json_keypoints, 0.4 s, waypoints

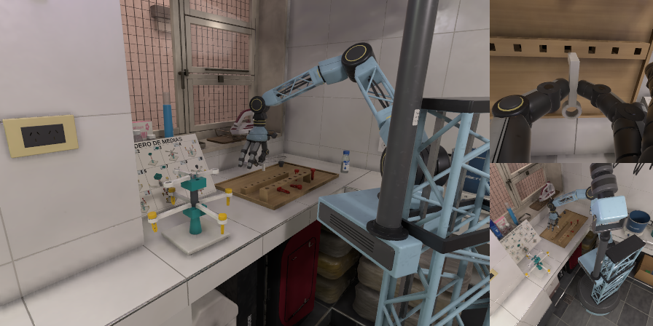R 741 189 129, -7 4 -100, -44 90 6, 5, tips 0 -13 175, 30 99 175, 0 15 177, -30 96 176. Base. Camera -502 727 503, 90 -34 -27, -35 -94 1
{"arm": {"points": [749.5, 184.4, 248.4, 746.7, 177.6, 128.0, 735.8, 199.7, 129.5], "thumb": [0.0, -13.2, 175.2], "index": [30.3, 98.7, 175.1], "middle": [0.0, 14.8, 177.4], "ring": [-30.3, 96.4, 175.5]}, "base": [0.0, 0.0, 0.000]}

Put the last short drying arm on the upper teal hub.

{"arm": {"points": [699.9, 226.4, 280.6, 693.8, 219.5, 160.5, 691.7, 239.4, 161.1], "thumb": [0.0, 1.6, 168.3], "index": [30.3, 98.3, 175.3], "middle": [0.0, -10.3, 165.2], "ring": [-30.3, 94.7, 176.1]}}
